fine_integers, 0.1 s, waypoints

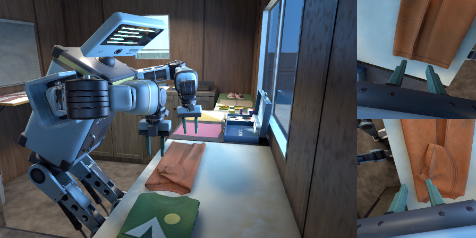R 385 -199 890, 0 0 -100, 100 1 0, 40. L 482 104 880, 7 0 -100, -100 1 -7, 43. Base. Camera 605 -1037 1256, -15 95 -27, 99 16 -1
38493,-19880,88954,-22134,-22278,23,4036,48199,10370,87974,-21812,21923,-770,4295,0,0,0

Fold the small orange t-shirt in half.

38519,-18503,88957,-21173,-23288,103,4036,48472,10340,87981,-22867,20941,-700,4295,0,1,0
